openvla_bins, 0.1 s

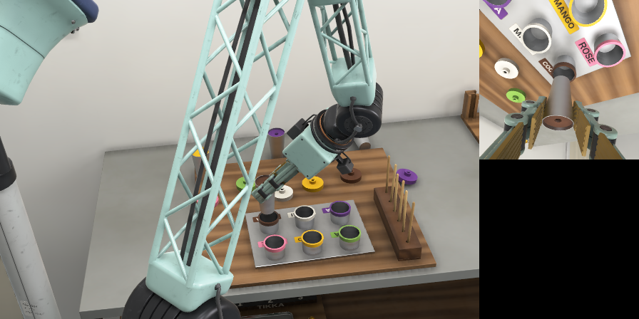R 65 61 1490, -47 47 75, -54 52 -66, 43. Base. Camera 1047, -7 -82 -57

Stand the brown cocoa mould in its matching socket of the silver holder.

129 132 130 128 128 128 50 128 128 128
